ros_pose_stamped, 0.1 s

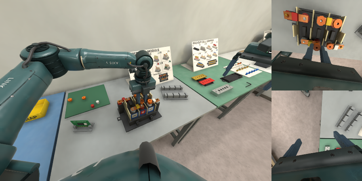R 451 -387 297, -1 -1 -100, 71 70 -1, 110. L 436 10 152, 0 -1 -100, 44 -90 1, 23. Base. Camera 113 8 497, 75 8 -66, 10 -99 0
right_pose: {position: {x: 0.4509, y: -0.3870, z: 0.2971}, orientation: {x: -0.387, y: -0.922, z: 0.004, w: 0.002}}
right_gripper: {position: 0.1100}
left_pose: {position: {x: 0.4358, y: 0.0098, z: 0.1519}, orientation: {x: 0.974, y: 0.224, z: -0.003, w: 0.007}}
left_gripper: {position: 0.0232}
base: {forward: 0.0000, left: 0.0000, turn_left: 0.000}

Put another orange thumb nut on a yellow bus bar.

right_pose: {position: {x: 0.4509, y: -0.3870, z: 0.2970}, orientation: {x: -0.387, y: -0.922, z: 0.004, w: 0.002}}
left_pose: {position: {x: 0.4352, y: 0.0097, z: 0.1449}, orientation: {x: 0.975, y: 0.224, z: -0.002, w: 0.005}}
left_gripper: {position: 0.0003}
